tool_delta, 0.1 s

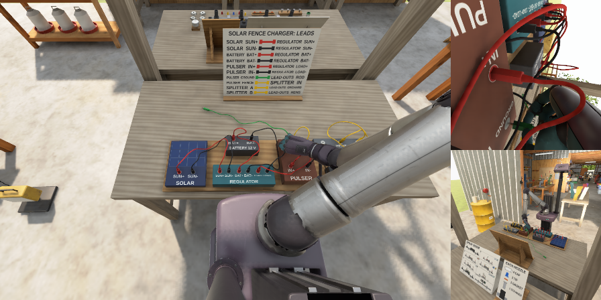R 271 704 418, 0 61 79, -100 0 -1, 0, tips 14 35 107, 18 56 110, 6 44 63, -10 43 56, -22 42 51. Base. Head 0 62. Camera 1642, 0 88 47, 100 0 0

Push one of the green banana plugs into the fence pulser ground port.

R505498498500501500500t507524482i506474477r500499500l500500500 B500500500
